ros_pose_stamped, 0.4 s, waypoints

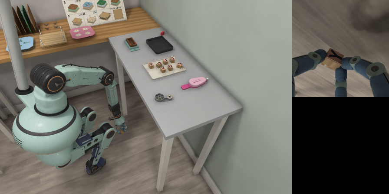R 336 -44 82, -4 -34 -94, 99 -13 0, 16, tips 0 -32 148, 7 5 145, -6 5 145. Base. Camera -209 -803 1469, 51 46 -73, 68 -73 1
pose: {position: {x: 0.3359, y: -0.0442, z: 0.0824}, orientation: {x: 0.740, y: 0.650, z: -0.129, w: 0.115}}
gripper: {position: 0.0163}
thumb: {thumb_x: 0.0000, thumb_y: -0.0318, thumb_z: 0.1478}
index: {index_x: 0.0066, index_y: 0.0053, index_z: 0.1453}
middle: {middle_x: -0.0064, middle_y: 0.0050, middle_z: 0.1451}
base: {forward: 0.0000, left: 0.0000, turn_left: 0.000}

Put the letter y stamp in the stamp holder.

pose: {position: {x: 0.3354, y: -0.0410, z: 0.1914}, orientation: {x: 0.740, y: 0.649, z: -0.132, w: 0.114}}
gripper: {position: 0.0021}
thumb: {thumb_x: 0.0000, thumb_y: -0.0193, thumb_z: 0.1439}
index: {index_x: 0.0024, index_y: -0.0015, index_z: 0.1417}
middle: {middle_x: -0.0011, middle_y: -0.0023, middle_z: 0.1412}
base: {forward: 0.0001, left: -0.0001, turn_left: 0.000}
